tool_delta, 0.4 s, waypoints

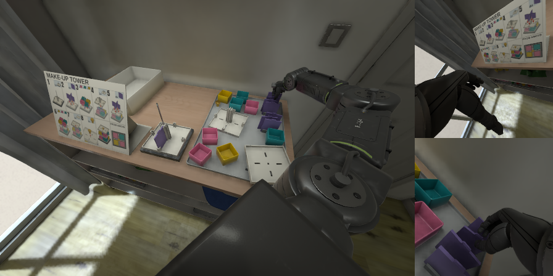R 378 430 684, 2 99 14, 15 -14 98, 14, tips 13 26 105, 20 53 106, 5 52 105, -9 34 55, -18 33 50. L -486 279 115, 0 100 0, 61 0 -79, 81, tips 13 10 103, 18 -89 104, 3 -90 105, -11 -90 102, -24 -88 86. Base. Head -38 49. Camera 527, 0 76 66, 100 0 0

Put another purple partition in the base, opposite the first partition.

R499498511500500500501t500499499i500500500m500501500r500500500l500500500 L500500500500500500500 B500500500 E500500
